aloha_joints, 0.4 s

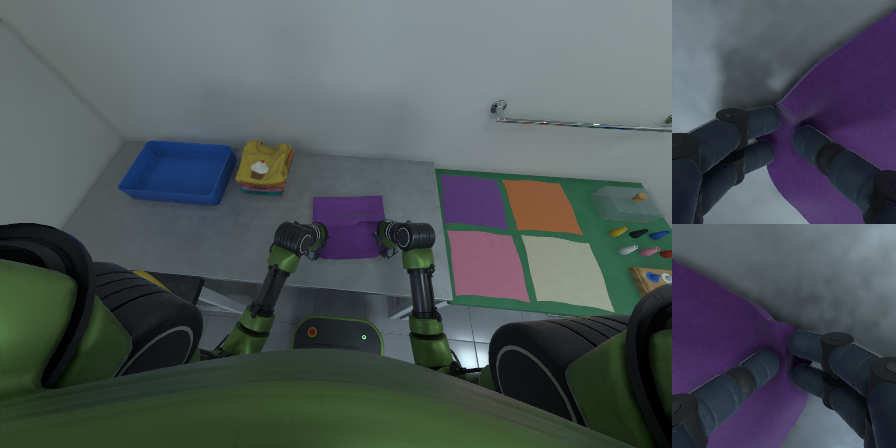R joints -9 -13 122 19 -74 151, 418 -130 19, 0 0 -100, -78 -62 0, 6, tips 0 -12 145, 12 11 146, -12 11 146. L joints -19 -17 125 10 -69 165, 389 96 19, 1 0 -100, 83 -56 1, 8, tips 0 14 145, 12 -11 146, -12 -12 146. Torso joints 598. Base. Head 5 62. Camera 95 6 784, 47 4 -88, 9 -100 0
[-0.330, -0.298, 2.189, 0.178, -1.209, 2.878, 0.06, 0.000, 0.014, 0.145, 0.012, -0.011, 0.146, -0.012, -0.012, 0.146, -0.163, -0.234, 2.137, 0.334, -1.283, 2.643, 0.05, 0.000, -0.012, 0.145, 0.012, 0.011, 0.146, -0.012, 0.011, 0.146, 0.598, 0.000, 0.000, 0.000, 0.089, 1.083]

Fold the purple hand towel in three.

[-0.330, -0.297, 2.184, 0.177, -1.210, 2.878, 0.02, 0.000, 0.015, 0.145, 0.012, -0.004, 0.146, -0.012, -0.005, 0.146, -0.162, -0.234, 2.133, 0.333, -1.282, 2.641, 0.00, 0.000, -0.010, 0.145, 0.012, 0.005, 0.147, -0.012, 0.005, 0.147, 0.597, 0.000, 0.000, 0.000, 0.089, 1.083]
